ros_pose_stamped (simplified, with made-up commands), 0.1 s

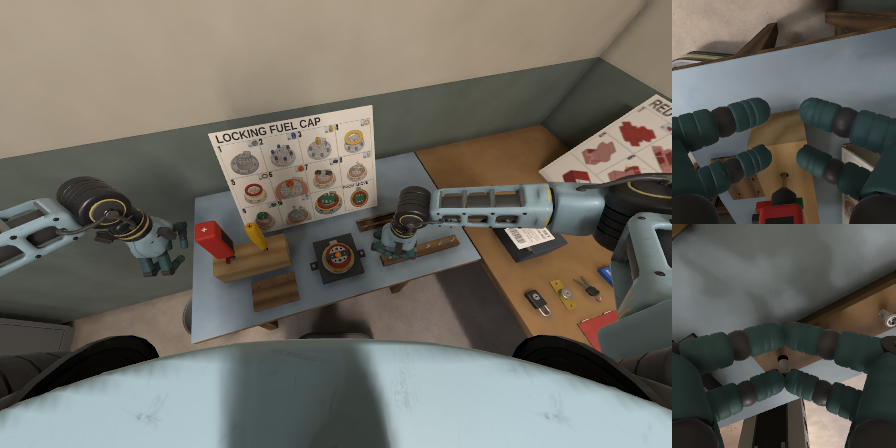R 381 -157 27, 0 0 -100, -24 -97 0, 0, tips 19 -7 108, 19 7 108, -19 8 109, -19 -7 109. L 331 382 115, 0 0 -100, 100 9 0, 16, tips 19 16 109, 19 -16 109, -19 -16 109, -19 16 109. Base. Head 0 60. Camera 119 1 635, 50 0 -87, 0 -100 0
right_pose: {position: {x: 0.3811, y: -0.1570, z: 0.0266}, orientation: {x: 0.992, y: -0.123, z: 0.002, w: 0.001}}
right_gripper: {position: 0.0000}
right_thumb: {thumb_x: 0.0186, thumb_y: -0.0067, thumb_z: 0.1079}
right_index: {index_x: 0.0186, index_y: 0.0069, index_z: 0.1081}
right_middle: {middle_x: -0.0186, middle_y: 0.0076, middle_z: 0.1086}
right_ring: {ring_x: -0.0186, ring_y: -0.0073, ring_z: 0.1086}
left_pose: {position: {x: 0.3315, y: 0.3817, z: 0.1147}, orientation: {x: 0.676, y: 0.737, z: 0.000, w: 0.001}}
left_gripper: {position: 0.0159}
left_thumb: {thumb_x: 0.0186, thumb_y: 0.0163, thumb_z: 0.1094}
left_index: {index_x: 0.0186, index_y: -0.0158, index_z: 0.1089}
left_middle: {middle_x: -0.0186, middle_y: -0.0160, middle_z: 0.1089}
left_ring: {ring_x: -0.0186, ring_y: 0.0164, ring_z: 0.1091}
base: {forward: 0.0000, left: 0.0000, turn_left: 0.000}
head: {pan: -0.001, tilt: 1.046}

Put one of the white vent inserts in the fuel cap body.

right_pose: {position: {x: 0.3811, y: -0.1562, z: 0.0287}, orientation: {x: 0.992, y: -0.123, z: 0.001, w: 0.001}}
right_thumb: {thumb_x: 0.0186, thumb_y: -0.0058, thumb_z: 0.1073}
right_index: {index_x: 0.0186, index_y: 0.0058, index_z: 0.1075}
right_middle: {middle_x: -0.0186, middle_y: 0.0063, middle_z: 0.1076}
right_ring: {ring_x: -0.0186, ring_y: -0.0064, ring_z: 0.1076}
left_pose: {position: {x: 0.3316, y: 0.3819, z: 0.1146}, orientation: {x: 0.676, y: 0.737, z: 0.000, w: 0.001}}
left_gripper: {position: 0.0156}
left_thumb: {thumb_x: 0.0186, thumb_y: 0.0164, thumb_z: 0.1095}
left_index: {index_x: 0.0186, index_y: -0.0159, index_z: 0.1088}
left_middle: {middle_x: -0.0186, middle_y: -0.0160, middle_z: 0.1088}
left_ring: {ring_x: -0.0186, ring_y: 0.0166, ring_z: 0.1091}
base: {forward: -0.0001, left: 0.0001, turn_left: 0.000}
